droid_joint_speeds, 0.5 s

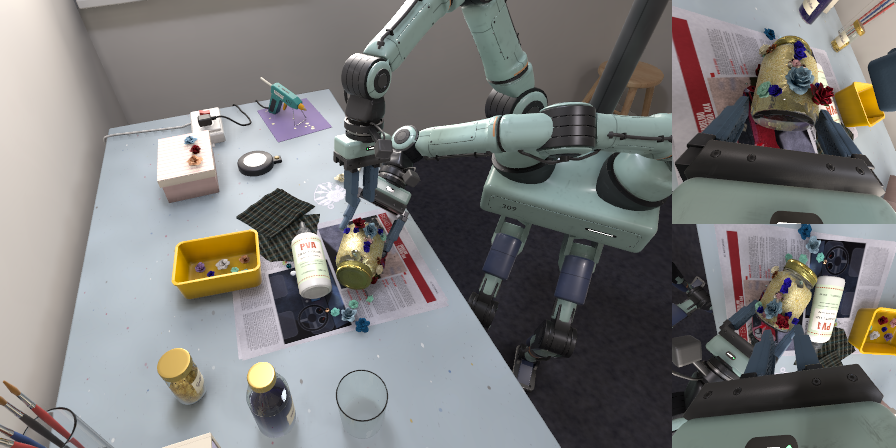R joints 37 2 19 96 -11 55 104, 339 -376 161, 21 4 -98, 83 -54 15, 29. L joints -52 80 29 62 67 -76 140, 333 -365 49, 84 -7 -54, 21 -87 44, 94. Torso joints 209. Camera 890 -106 679, -62 -37 -69, -47 88 -5

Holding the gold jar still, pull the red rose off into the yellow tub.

[0.00, 0.00, 0.00, 0.00, 0.00, 0.00, 0.00, 0.69, 0.00, 0.00, 0.00, 0.00, 0.00, 0.00, 0.00, 0.48, 0.000]
